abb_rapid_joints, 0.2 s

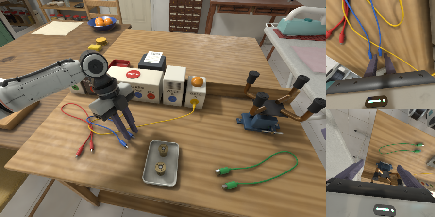R joints 54 83 -29 123 92 -96 26, 407 -368 210, 34 7 -94, -21 98 0, 128. L joints 62 47 -65 100 88 -90 -66, 436 182 26, -12 -27 -96, 91 -42 0, 25. Torso joints 317. Base. Head 10 47. Camera 148 14 486, 67 12 -73, 18 -98 0
T_ROB_R: MoveAbsJ [54.3,82.7,-28.5,123.1,91.5,-96.1,25.9], vmax, fine, tool0;
T_ROB_R: g_MoveTo 128.0;
T_ROB_L: MoveAbsJ [61.7,47.5,-64.5,100.1,87.7,-90.0,-66.4], vmax, fine, tool0;
T_ROB_L: g_MoveTo 25.0;
Set_torso [317.4];
Set_base [0.0,0.0,0.0];
Set_head [10.1,47.1];

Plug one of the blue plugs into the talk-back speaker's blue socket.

T_ROB_L: MoveAbsJ [60.7,47.7,-64.7,99.2,87.1,-89.1,-67.4], vmax, fine, tool0;
